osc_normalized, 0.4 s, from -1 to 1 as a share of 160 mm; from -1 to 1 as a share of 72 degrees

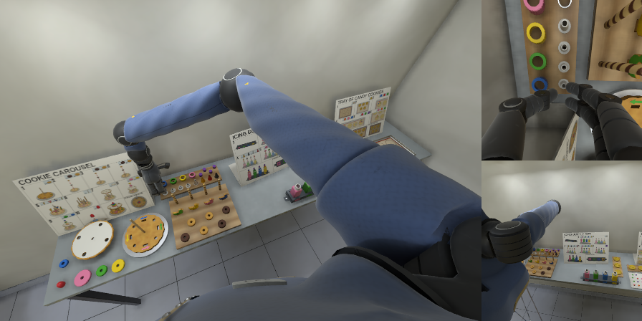R 719 242 69, 0 0 -100, -100 -7 0, 13, tips 0 -19 176, 15 17 178, -15 17 178. Base. Head -15 50. Camera 140 -14 882, 61 -17 -77, -26 -97 1

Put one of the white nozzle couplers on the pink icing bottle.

[0.000, -0.009, 0.000, 0.000, 0.000, 0.000, 0.83, 0.000, 0.000, 0.000, 0.000, 0.000, 0.000, 0.000, 0.000, 0.000, 0.000, 0.000, 0.000, 0.000, 0.000]
